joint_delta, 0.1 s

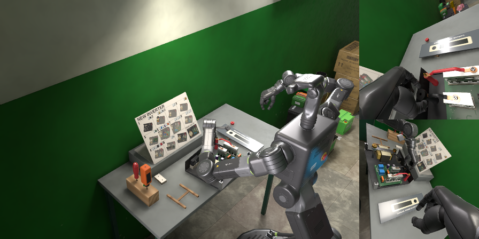R joints 130 85 -119 122 104 -60 -9, 369 -299 272, 0 0 -100, 71 71 0, 7, tips 15 31 124, 15 62 125, 6 43 74, -10 40 66, -21 39 60. L joints 55 22 -56 89 57 -68 -1, 518 16 109, 0 -1 -100, -61 80 -1, 18, tips 15 -24 124, 15 -70 126, 6 -44 75, -10 -40 66, -21 -39 60. Torso joints 365. Base. Camera -477 1252 1375, 59 -57 -57, -70 -71 -1

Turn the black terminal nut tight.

R500500500500500500500501t500500500i500500500m500500500r500501499l500500500 L500500500500500500500496t500496501i500506500m500500500r500500500l500500500
